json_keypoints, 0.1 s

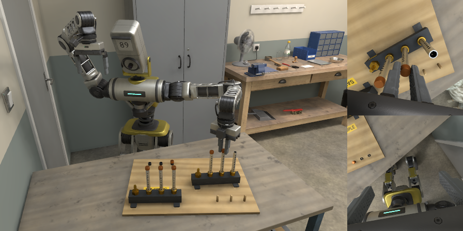R 322 -110 473, 0 0 -100, 0 -100 0, 110. L 413 463 182, -1 1 -100, 50 87 1, 16. Base. Camera 1322 394 770, -89 -14 -43, -15 99 -1
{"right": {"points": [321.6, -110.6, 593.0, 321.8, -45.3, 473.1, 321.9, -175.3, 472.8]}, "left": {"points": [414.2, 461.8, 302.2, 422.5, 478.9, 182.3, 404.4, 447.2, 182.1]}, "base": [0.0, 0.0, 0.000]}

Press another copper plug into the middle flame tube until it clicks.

{"right": {"points": [323.7, -108.2, 593.0, 323.7, -43.1, 473.0, 323.8, -173.1, 473.0]}, "left": {"points": [414.8, 462.1, 300.7, 424.9, 483.4, 180.7, 402.2, 442.8, 180.6]}}
